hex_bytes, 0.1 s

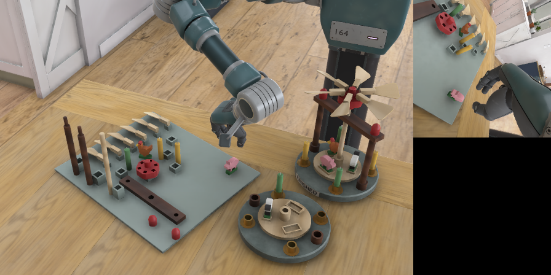R 61 759 960, 23 93 28, -76 -1 65, 24, tips 15 27 124, 23 66 126, 6 66 125, -10 40 66, -22 39 60. Base. Camera 869, 0 62 79, 100 0 0

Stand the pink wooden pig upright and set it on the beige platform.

8177FD83C8157DC82BC04800800800800800800800800800800800800800800800800800800
